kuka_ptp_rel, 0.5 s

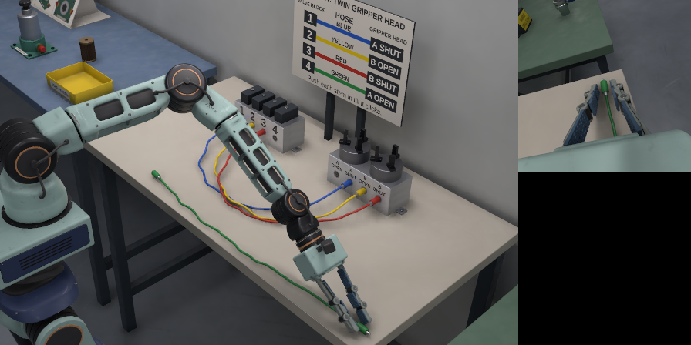R joints 8 78 -48 84 -16 8 -89, 457 -561 24, 0 -77 -64, -100 0 1, 27. Torso joints 440. Base. Camera -407 -1231 1156, 54 62 -57, 75 -66 0

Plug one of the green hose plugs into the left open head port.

PTP_REL {A1 0.45, A2 0.59, A3 0.10, A4 -0.82, A5 0.04, A6 0.08, A7 0.13}
GRIP(0.3)
